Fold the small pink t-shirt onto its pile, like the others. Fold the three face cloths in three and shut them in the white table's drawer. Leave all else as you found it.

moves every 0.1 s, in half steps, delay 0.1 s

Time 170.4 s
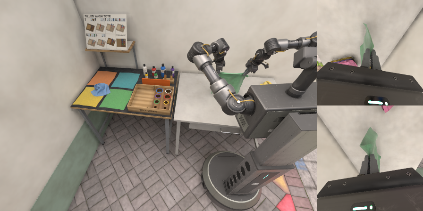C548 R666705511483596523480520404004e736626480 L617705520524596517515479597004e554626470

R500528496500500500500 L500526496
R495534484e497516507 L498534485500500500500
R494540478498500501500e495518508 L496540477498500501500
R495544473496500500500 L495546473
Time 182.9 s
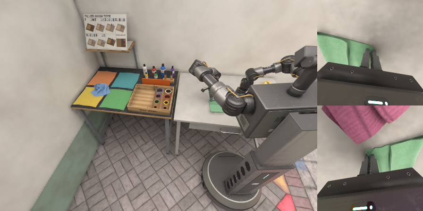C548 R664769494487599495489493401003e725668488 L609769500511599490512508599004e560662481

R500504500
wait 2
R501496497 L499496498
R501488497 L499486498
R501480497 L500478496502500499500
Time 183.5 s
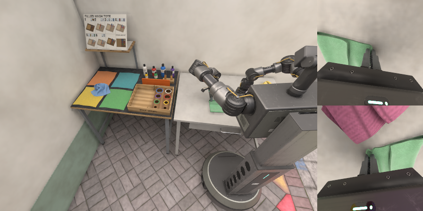C548 R664768494487599495489493401003e725668488 L609768500511599490512508599004e560661481

R500474493502500499500 L499472491504500500500
R500472488506500499500 L497470488506498499500
R499472487508500498500 L496470486506498499500
R498474485508500498500 L497472483509500499500
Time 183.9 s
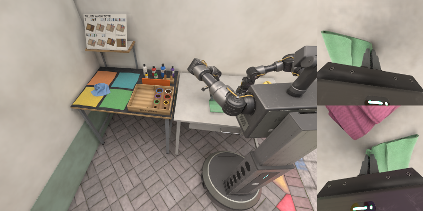C548 R664763492487599497489496401003e726664488 L609762498512599494512505599004e556657479

R497478483509502499500 L497474483509500499500
R499482482511502498500 L498480480509500499500
R499486482511500498500 L498482478511500498500
R498488478511500498500 L497486476512500497500
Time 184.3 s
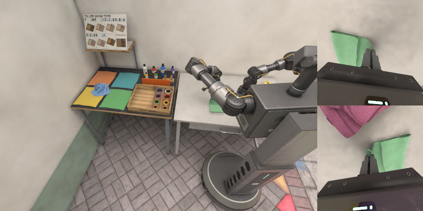C548 R663758489488599504488503401003e725661488 L609758494512599500512499599004e551654477

R497490476512502497500 L496488474512498497500e482486490
R497490476512502497500 L496490474512498497500e485490490
R497492476512500497500 L498490473513500499500
R497494476512500497500e471486499 L496494474513500499500
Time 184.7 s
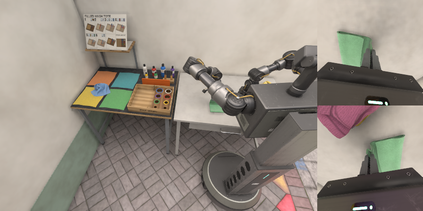C548 R663756484489599512487511401003e722659488 L608755489514599509511490599004e547652474

R497496476512500497500 L496496474512500497500
R497500476512500497500 L496500474511498498500
R497504476511500498500 L496504474511498498500
R498506478511502498500 L497506476511500498500
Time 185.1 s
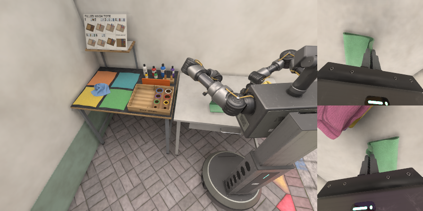C548 R662756479491597521487520403003e715658488 L607754484515597517510481598004e545654473

R498508478511502498500 L497508476511500498500
R497510479510500497500 L496510474511500498500
R497512479510500497500 L497512476511500498500
R498512480509500499500 L497514479509500499500
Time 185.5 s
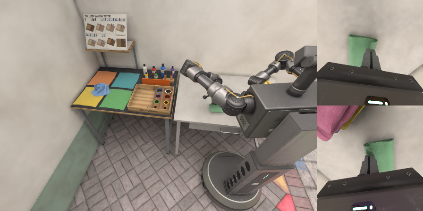C548 R661758474492596528487527404003e707660487 L607756479516596524510474596004e543658472

R499510482509500499500 L498514480509498499500e493534497
R500512484508500498500 L498514480509498499500e493540492
R498512485506500499500 L499516482509500499500e492538495
R498510485504500500500 L496516486e493532492
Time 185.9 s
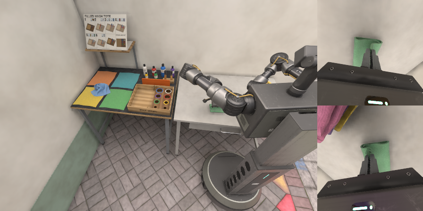C548 R661760471493594533487532406003e699662485 L606759475516594530509468594004e542665471

R501508490504500500500 L498512489504500500500e495522496
R501506495
L501502497
L500502500
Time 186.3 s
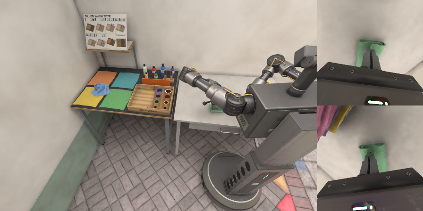C548 R661761469493593535487534407003e697663484 L606761473517593532509466594004e541668471

hold
R500500500500502500510 L500500500500500500510
R501500497497500499505 L499498498496500500504
R500500496493500500513 L499498498494500501508
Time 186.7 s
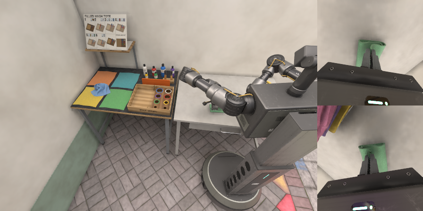C548 R661762469493593535487534407011e697663484 L606762473517593532509467594013e541667471

R500500496489500502500 L500500496489500502500
R500500493487500501520 L500500493487500501522
R499500491485498502500 L501498490485502502500
R498500489485498502512 L498498489486502504517
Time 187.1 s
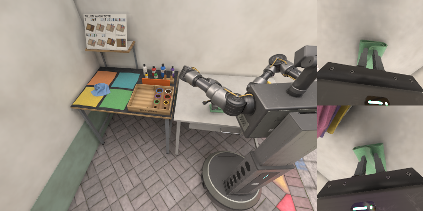C548 R661762468493596527487526404027e703664486 L606762472516596524509474596028e542665471

R500500488486500504500 L500498488485500502500
R499498487486500504506 L499498487485500502506
R498496485485500502500 L499498487485500502500
R496496486485498502500 L499498487488502503500
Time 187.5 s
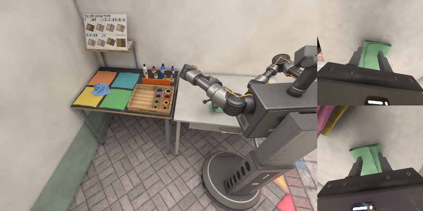C548 R660761465490598517487516402046e709664487 L606761469514598514510485598046e543663472

R498498485486498504500 L498496485488502503500
R498496485488500503500 L498496485488500503500
R500496484489500502500 L498496485487500501500
R498494485489500502500 L498494485489500502500
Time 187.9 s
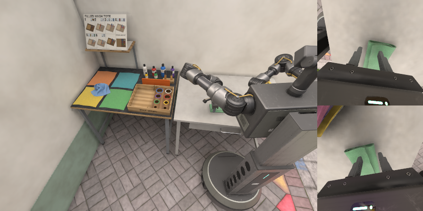C548 R660761462489599508487506401046e713665487 L605761466513599504511494599046e544661472

R498492485491500501500 L499492487491500501500
R498490489494500501500 L500490488494502501500
R500484493e500482500 L499484494
R501476497 L500476496
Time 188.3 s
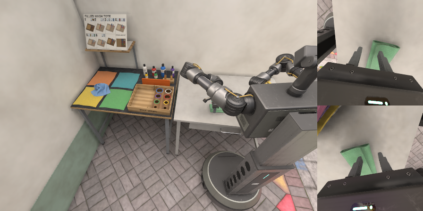C548 R660759460488599502488501401046e714663488 L605759463512599499512500599046e544659473

R501472497 L500472496
R501476497 L500476496
R499486498
L500496500
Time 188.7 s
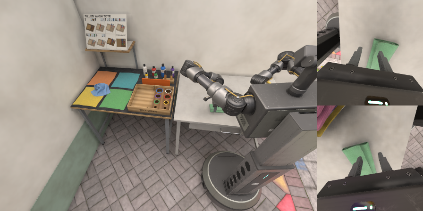C548 R660754459488599503488501401046e714659488 L605754463512599499512500599046e544655472

R500500500
hold
R501498502 L501498502
R503486505500498500500 L507488508
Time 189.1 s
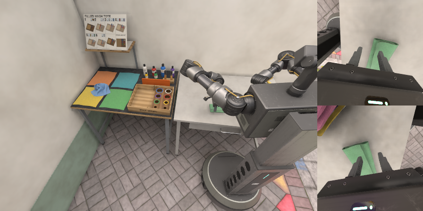C548 R660753459488599502488501401046e714659488 L605754463512599499512500599046e544655472

R505472513 L514478515
R512456523500496500500 L523466526e521464508
R517442532 L532458534e525454511
R520442542498496501500 L537462543501500497500e531462509
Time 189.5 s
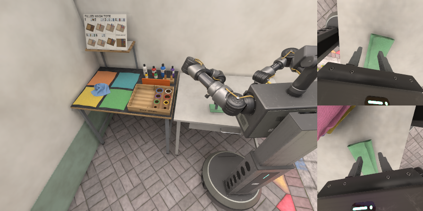C548 R662745464488599502490501401046e719651487 L609747468512599499512500599046e547649474

R522450548498494501500 L541472545e531474512
R527462556500492500500 L541484550
R529472564501492502500 L545494552
R536478579501492502500 L552500560502500499500
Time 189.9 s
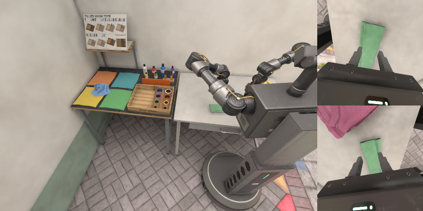C548 R667736475487599501495501400046e731644486 L618743478513599499512500599046e555645477

R542482589501490502500e557486489 L560502569
R548484595501488502500e551484488 L564502576503500498500
R548486600501488502500 L569500580502500496497
R546490601501488502500 L572500585
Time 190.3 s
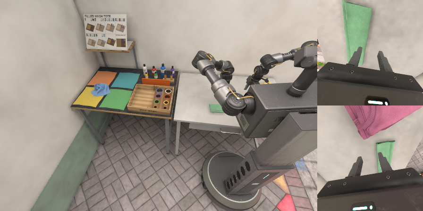C548 R676733495486599500503501400046e742642484 L631743494514599500512498599046e567647482

R545494594503488501497 L575502586503500498500
R544500593503488501500 L576502588503500498500e586508516
R543506591503490501500 L575502586503500498500e589508512
R544516593501490502500 L570502582503500498500e591514508
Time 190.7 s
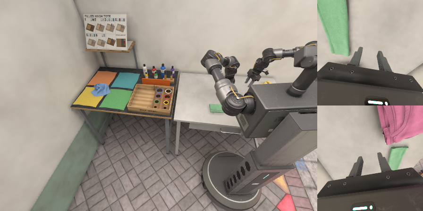C548 R685733514485599500511501401043e745642484 L646744512516599501512497599043e586649485

R545522594501488502500 L566502579503500498500e591518504
R544526597504488502500 L560502574503500498500e592516498
R543528591504490502500 L554502568
R538526582503490501500 L547502556503500498500
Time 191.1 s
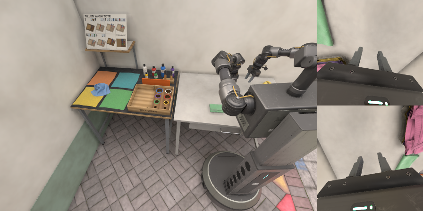C548 R694738534483598499519502402043e740647486 L659744527517599502513496599043e605652485

R532524569503492501500 L539502546
R521518550503494501500 L527500533
R512514532502496499500 L517498520
R505506516 L508500509
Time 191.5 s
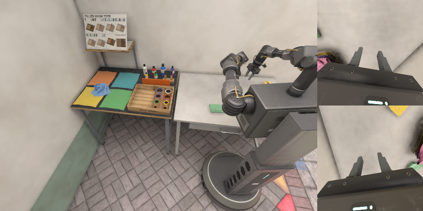C548 R700742546482598499524503403043e730653488 L666744534518598502513495599043e617656483

hold
hold
hold
B500500499
B500500491
